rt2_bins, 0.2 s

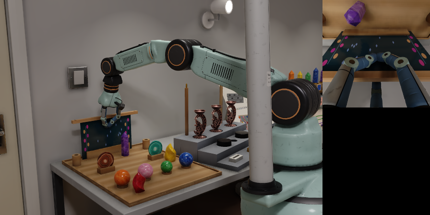R 741 152 139, 26 0 -97, 48 86 13, 0, tips 0 -5 146, 6 3 146, -10 6 146. Base. Camera -535 857 469, 78 -60 -18, -62 -79 -2

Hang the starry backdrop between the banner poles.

0 128 128 131 128 128 128 235 128 128 128 128 128 128 128 128 128 128 128 128
